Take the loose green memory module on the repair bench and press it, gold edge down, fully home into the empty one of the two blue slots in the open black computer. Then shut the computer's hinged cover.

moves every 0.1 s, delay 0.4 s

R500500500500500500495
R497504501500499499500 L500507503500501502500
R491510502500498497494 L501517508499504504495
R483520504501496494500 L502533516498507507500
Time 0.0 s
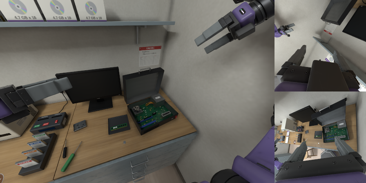C538 R563522348443573538580538547094e613552285 L445536306559510580421531553094e366569205

R475529506501494492495 L503546523497509509497
R469536508501492491500 L503556527496511512500
R466540507501491490495 L503559528496512513500
R465542505502489491500 L503561527496512513500
R465543502502489491494 L504561526496512513495
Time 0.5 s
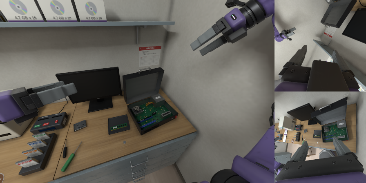C538 R559526349445575536580534550078e613552286 L446543310562515577423527557086e366569206

R466544500501488493500 L504561525496512513500
R466544498501488493495 L504561525497512513497
R466544498501488495500 L503562525497512513500
R466544496501488496495 L503562525497512513500
R467544493501488497500 L503562524496512514500
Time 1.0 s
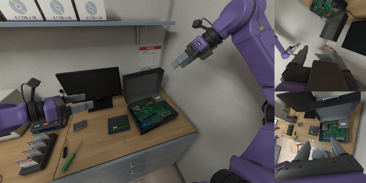C538 R544545351452582530575521562067e613555288 L448570322571532563430516570081e365568216

R467544491501487497494 L504562523496511514495
R467544489501487498500 L504562522496511514500
R467543488501487499495 L504562521496512513497
R468543485500487501500 L503563520496512513500
R468542484500486502495 L504563519497512513497
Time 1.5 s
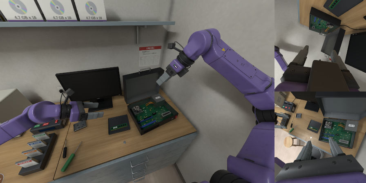C538 R529565350454586523564514576051e611559292 L449598333573550547443507582073e368569233

R468542482500486503500 L505564518497511513500
R468541480500487504494 L505564516497511513500
R470538479499488504500 L506561514497510512500
R474534479499489505495e496512507 L506557511498507509495
R479526483499491504500e498512506 L506546508499504505500
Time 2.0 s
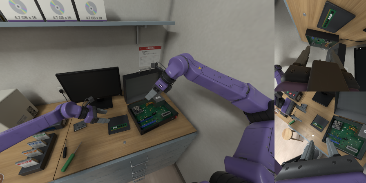C538 R514584344451586513547513588041e610563295 L452627343569567530459502591067e375573252

R486518487500494504500 L504533504
R491510492 L502519502
R495506495500498501500 L501509500
L500504501
hold
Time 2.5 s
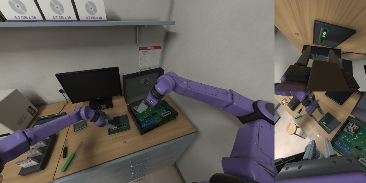C538 R502600335444583503530516594030e608567299 L454652348562576518471501596062e386581266

R500500500
hold
hold
L500499499
L500499499500500500493
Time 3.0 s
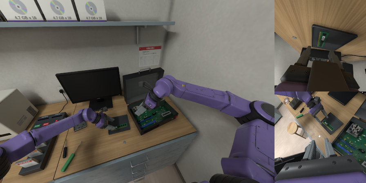C538 R500602334443582502527517595030e607569300 L455656349562576519471500596062e387584267

L500503500
L499510502500499500488
L499518502
L499523502500499500493
L499524501
L499521501
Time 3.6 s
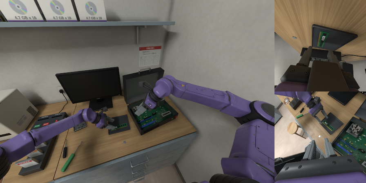C538 R500602334443582502527517595030e607569300 L455657349562577519470500596048e387584267

L499516500
L500511500
L500507500
hold
hold
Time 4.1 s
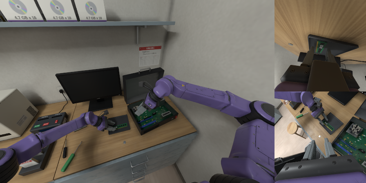C538 R500602334443582502527517595030e607569299 L454666349561576519469500595041e389589268

L500500500500500500460
hold
hold
hold
hold
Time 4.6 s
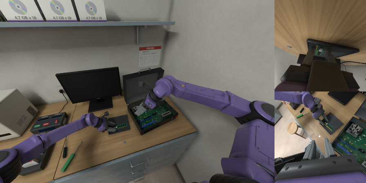C538 R500602334443582502527517595030e607569300 L454669349561576520469500595039e390591269

hold
L501492499
L501485499502501501500
L502478499507505503500
L503477499513509504500
L504476499516512505500
L505476498517512505500
L506476497518512506500
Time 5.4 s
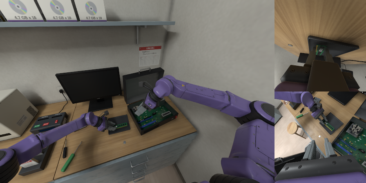C538 R500602334443582502527517595030e607569299 L455665349561577520470499595030e389590268

L507477496518513506500
L508477496518513506500
L509477495518513506500
L510477495518513506500
L510478494518513506500e493488493
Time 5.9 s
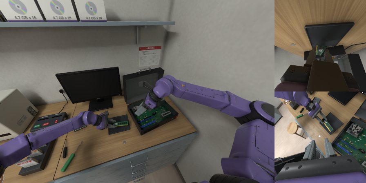C538 R500602334443582502527517595030e607569299 L457655348559575529488472595030e385584265

L511478494518513505500e495487493
L511478494518512505500e494489492
L512479494518512505500
L512479493518513506500
L513479492518513506500
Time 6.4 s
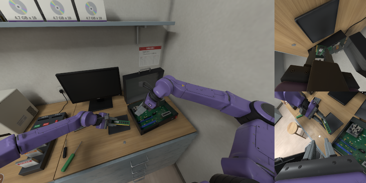C538 R500603334443582502527517595030e607569300 L461645346559571538511446584030e381579261

L513479492518513506500
L513479493518512506500
L514480492518513506500
L514480492518513506500
L515480491518513506500
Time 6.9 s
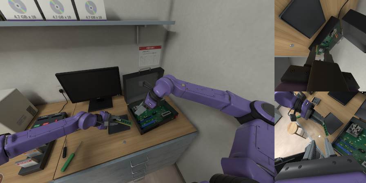C538 R500602334443582502527517595030e607568300 L466634343561564546531427561030e379574258

L514480491518512505500
L514481491518512505500
L514482491517512505500
L514484491515511505500
L511487494512509504500
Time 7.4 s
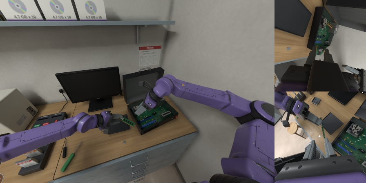C538 R500602334443582502527517595030e607568300 L472625339565557550548418530030e378571256

L508491495509506503500
hold
L501498498
hold
hold
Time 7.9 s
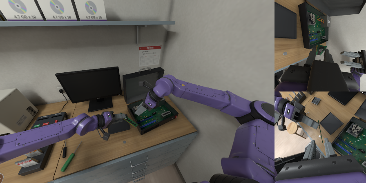C538 R500602334443582502527517595030e607568300 L478618336570549552556418502030e377569255

L500500500
R500501500500500501497
R496505500
R491512500500500500496
R484523500
R478531500
R476535500501500500500
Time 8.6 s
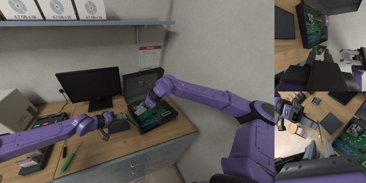C538 R500602334443582502527517595028e607568300 L479617335570548552557418499030e377568255

R477533500 L500500500500501500500
R481528500
R484522500
R489516500
R492510500
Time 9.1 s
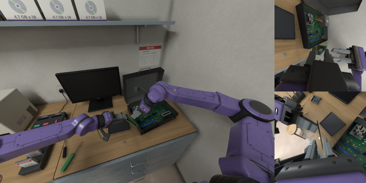C538 R493612334443582502527517595024e603570304 L479617335570548552557418499030e377568255

R496505500
hold
hold
R500500500500500500476
hold
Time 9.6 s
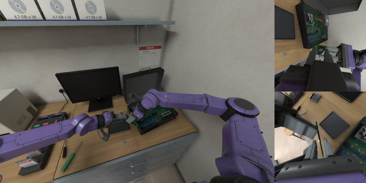C538 R486622334443582502527516595024e597572308 L479617335571548551557418498030e377568255

R500500500
hold
hold
hold
L500500500500500500520
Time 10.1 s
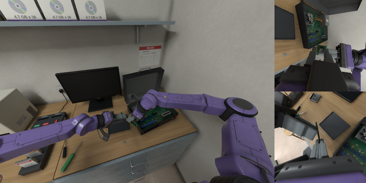C538 R485622334443582502527516595003e597572309 L479617335571548551557418498030e377568255

hold
hold
hold
R503501500500499499500 L499498499
R507503500500498498500 L496496496
R513506501501495496500 L490492492500500500510
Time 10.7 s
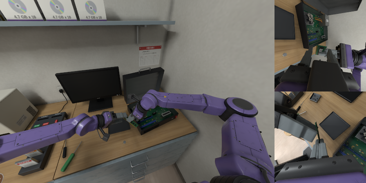C538 R485622334443582502527516595002e597572309 L479617335571548551557418498050e377569255

R519508504502491493500 L483488487
R524509507503488490500 L477484483500500500518
R526510511503485487500 L474482480
R527510513504485486500 L472481479500500500500
R527511515504484486500 L472481479
R527510516504484486500 L474482480
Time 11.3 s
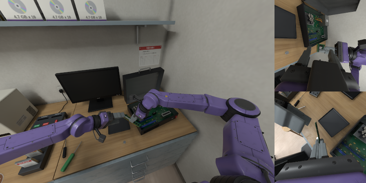C538 R491624335448585499521513597002e598572308 L474614332571548552557418498069e375568251

R527511516503484486500 L478484482
R526511516503484486500 L483487486
R526513517503485486500 L487491491
R525514517504484486500 L492495495
R524515517504484486500
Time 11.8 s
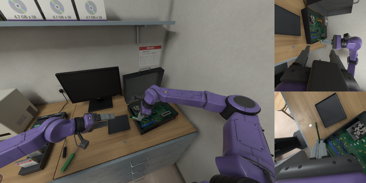C538 R503629341467594494498506600002e597569309 L462606323571548552557418498070e368570234

R522517517504484486500
R521519516504485486500
R518521513503486488500
R515522511503488490500
R511521507502492493500
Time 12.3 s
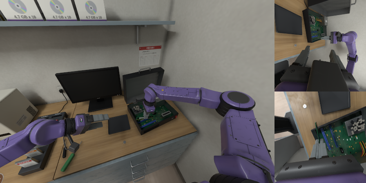C538 R514635348490599494475504597002e592566311 L457602320571548552557418498070e366572226

R506519504502495496500
R503514502
R501508501
R500503500
hold
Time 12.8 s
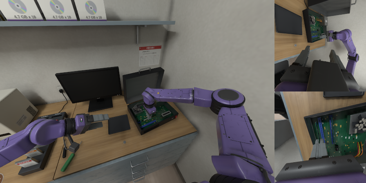C538 R521645354507600497458506591002e587565314 L457602320571548552557418498070e366572226

hold
R500511502 L500499500
R500522503
R500529503
R499526501
R500521500
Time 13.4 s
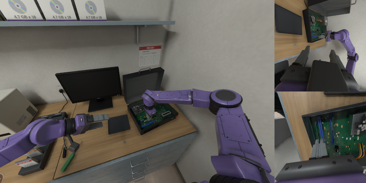C538 R522648354508600498457505590002e586566314 L457602320571548552557418498070e366572226

R500515499 L500500499
R500510500
R500507500
R499504501
hold
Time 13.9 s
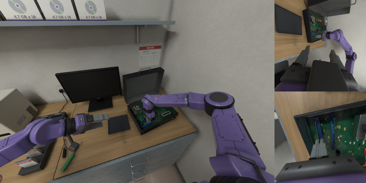C538 R522658355508600498457505590002e584571316 L457602320571548552557418498070e366571226

R498501502
hold
R498501502
R498501502
R498501500502501501500
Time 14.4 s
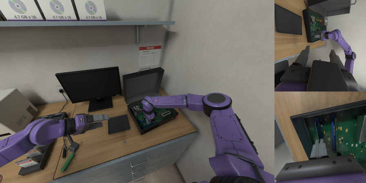C538 R521661355507600498457505590002e583572317 L457602320571548552557418498070e366572226

R499502499503501503500
R499503499503500504500
R500503499502500504500
R501503499500500504500
R501503500499500504500
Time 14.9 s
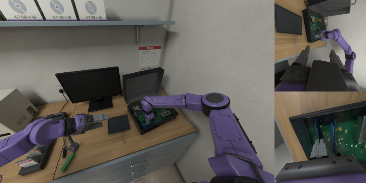C538 R521662355508600498457505590002e582573317 L457602320571548552557418498070e366572226

R501502500499500503500
R501502500
hold
hold
hold
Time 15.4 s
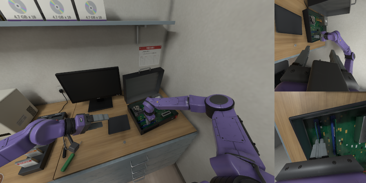C538 R521663355501600500457500590002e586574315 L457602320571548552557418498070e366572226

R500502500
R500504500
R500506500
R500507500
hold
hold
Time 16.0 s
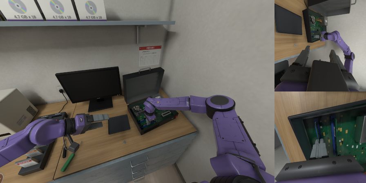C538 R521664355500600500457500590002e587574315 L457602320571548552557418498070e366572226

hold
R501504500
R501501500499500500521
R501500500
hold
hold
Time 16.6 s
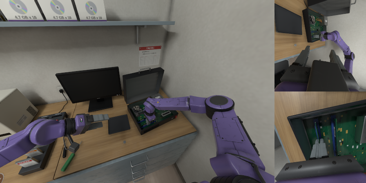C538 R521664356500600500457500590002e586575316 L457602320571548552557418498070e366572227

R500498499
R499490500
R499479501
R499461503502500500503
R498448505504501500500e508480494
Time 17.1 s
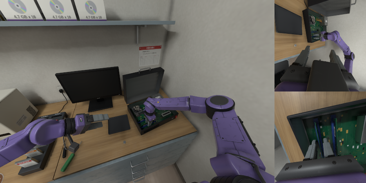C538 R521664355500600500457500590023e586575315 L457602320571548552557418498070e366572226

R497438509509502499500e509475492
R496436513514503498500e507474492
R495436517517504498500
R494436520518504498500
R494436523519504498500
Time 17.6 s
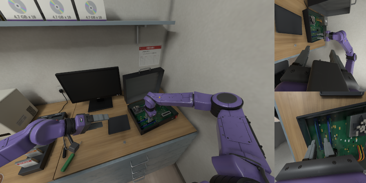C538 R521650356500600503458497590026e589570313 L457602320571548551557418498070e366572226

R493436525519504497500
R492437527519504497500
R491438529519504498500
R491439533520504498500
R491440535520504498500
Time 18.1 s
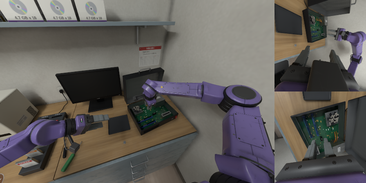C538 R519621365504595530462474589026e590558310 L457603320571548551557418498070e366572226

R491442539520504498500
R490445542519504498500e476486501
R491448546519504498500e474490504
R491454550518504498500
R493465554514503499500
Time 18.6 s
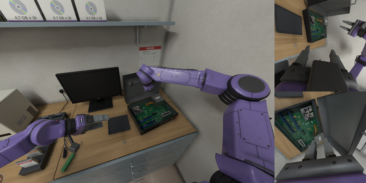C538 R515593379510582556466450580026e584547308 L457603320571548552557418498070e366572226

R495479555509501499500
R499495551
R502509545
R505517535
R505518526
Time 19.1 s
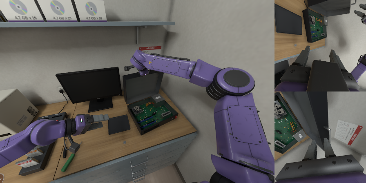C538 R511572401516565574469432567026e571542310 L457603320571548552557418498070e366572226

R504515517
R503511511
R501506506
hold
hold
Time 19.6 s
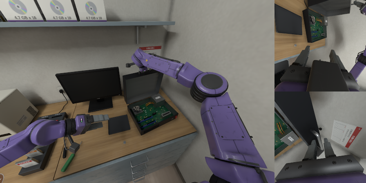C538 R512576418516564575469431565026e561548315 L457603320571548552557418498070e366572226

R500500500500500500474
hold
hold
R500500500500500500500
hold
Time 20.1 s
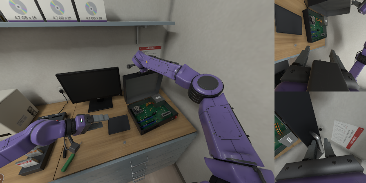C538 R513578420516563576469431565026e560550316 L457603320571548552557418498070e366572226

hold
R505500490499500499500
R510501479497500498500
R519503461494500497500
R525506448491500495500
R529512440489500495500
R529517440489500495500
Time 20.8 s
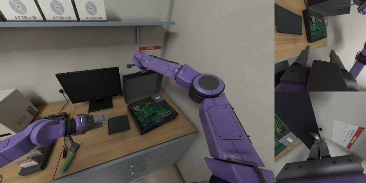C538 R513578419516564575469431565010e560550316 L457603320571548551557418499070e366572226

R528523441489500495500e541497482
R527527443490500495500e538502483
R527532445490500495500
R526536447490500495500
R524541450490500495500
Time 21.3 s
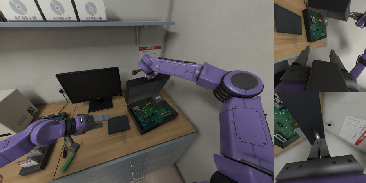C538 R524582396519571568465440572009e578544309 L457603320571548551557418498070e366572226

R523545453490501495500
R521548456491501496500
R519551459492500496500
R518554463492500497500
R516557466492501498500
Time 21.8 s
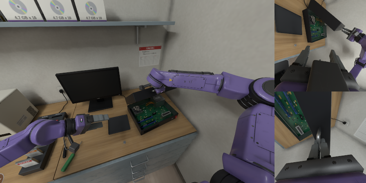C538 R536596372524577559462452579010e595546301 L457603320571548552557418498070e366572226

R514559470493501498500
R512560474494501498500e508522504
R509557479
R507552484496501500500
R505542489496501500500
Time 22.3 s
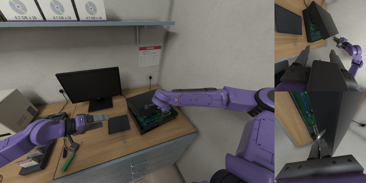C538 R544619355529581551459463583010e603553298 L457603320571548552557418498070e366572226

R503531492
R502522495
R501516496
R500510497
R500507498
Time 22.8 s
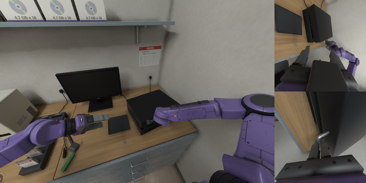C538 R547642347531583547458468585010e604561301 L457603320571548552557418498070e366572226

R500505498
R500505498
R500504498
R500504498
hold
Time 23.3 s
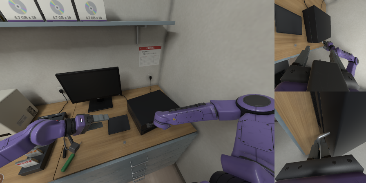C538 R548648346531583546458468585010e603563302 L457603320571548552557418498070e366572226

hold
hold
R500500500500500500500
hold
hold
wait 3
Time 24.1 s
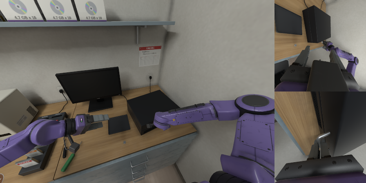C538 R548649346531583546458468585010e603563303 L457603320571548552557418498070e366572226

hold
hold
R500500500500500500510
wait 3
R499498500
R497493496499501501500
R494485491498501501500
R490471484
R487459480499500500513
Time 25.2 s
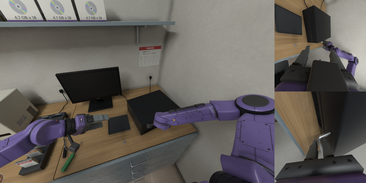C538 R548649346531583546458468585020e603563303 L457603320571548552557418498070e366572226

R487453479
R488456482500500499517
R492466487
R495477492
R498489496
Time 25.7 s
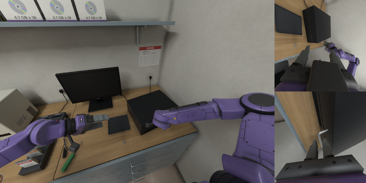C538 R545640341530584545459469586028e603560301 L457603320571548551557418498070e366572226

R499496499
hold
hold
hold
hold
